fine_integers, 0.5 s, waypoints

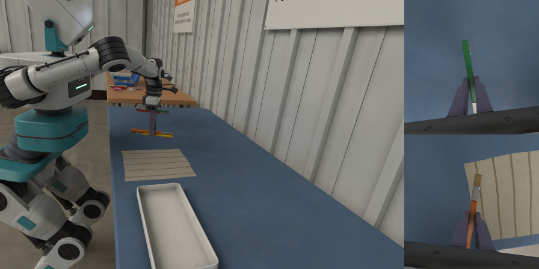R 424 50 87, 0 0 -100, -2 -100 0, 13. L 380 402 93, 0 1 -100, -4 -100 -1, 13. Base. Camera 547 -992 465, 9 94 -33, 99 -5 11
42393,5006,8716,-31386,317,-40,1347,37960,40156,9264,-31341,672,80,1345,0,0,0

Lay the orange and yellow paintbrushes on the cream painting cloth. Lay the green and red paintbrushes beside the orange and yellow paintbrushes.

44461,-3621,7736,-28747,12744,-64,0,41221,27333,9178,-29479,10809,11,15,-4,-1,3
